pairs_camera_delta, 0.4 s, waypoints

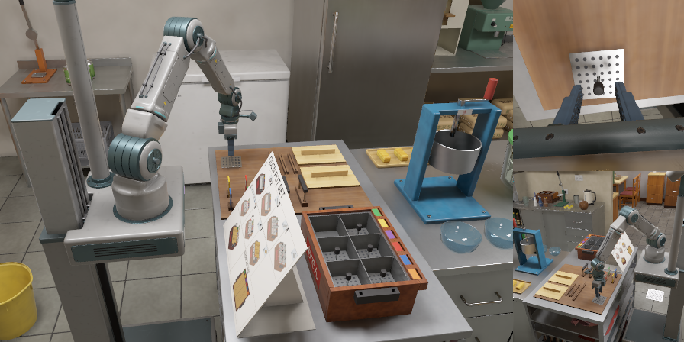R -100 -83 1640, -1 85 53, 8 52 -85, 42. Base. Camera 859, 1 -85 -52

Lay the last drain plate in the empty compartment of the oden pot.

position x=-1 y=+11 z=+6 rotation rx=+0.1 ry=+0.0 rz=+0.0 | base forward=+0 left=+0 turn_left=+0.0
